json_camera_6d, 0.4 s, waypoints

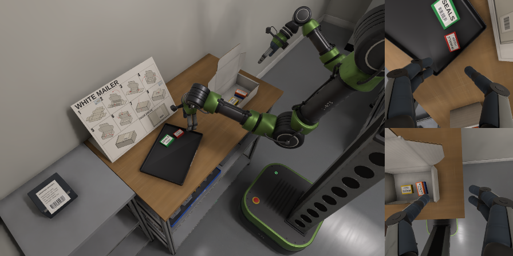R 374 -367 1212, -29 39 87, 64 -60 48, 75, tips 0 -47 146, 12 46 147, -12 46 147. L -21 -29 1080, -8 63 77, -32 -75 58, 61, tips 0 39 145, 12 -38 147, -12 -38 146. Base. Camera 929, 1 -61 -79
{"right": {"position": [0.374, -0.367, 1.212], "rotation": [-0.709, -0.702, 0.073, 0.641, -0.597, 0.483], "gripper": 0.075, "thumb": [0.000, -0.047, 0.146], "index": [0.012, 0.046, 0.147], "middle": [-0.012, 0.046, 0.147]}, "left": {"position": [-0.021, -0.029, 1.080], "rotation": [-0.944, 0.200, -0.263, -0.320, -0.748, 0.582], "gripper": 0.061, "thumb": [0.000, 0.039, 0.145], "index": [0.012, -0.038, 0.147], "middle": [-0.012, -0.038, 0.146]}, "base": [0.000, 0.000, 0.000]}

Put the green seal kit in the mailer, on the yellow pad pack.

{"right": {"position": [0.373, -0.366, 1.212], "rotation": [-0.709, -0.702, 0.074, 0.641, -0.596, 0.484], "gripper": 0.076, "thumb": [0.000, -0.047, 0.146], "index": [0.012, 0.046, 0.146], "middle": [-0.012, 0.046, 0.147]}, "left": {"position": [-0.099, 0.015, 1.066], "rotation": [-0.670, 0.530, -0.521, -0.740, -0.532, 0.411], "gripper": 0.061, "thumb": [0.000, 0.040, 0.145], "index": [0.012, -0.039, 0.147], "middle": [-0.012, -0.038, 0.146]}, "base": [0.000, 0.000, 0.000]}
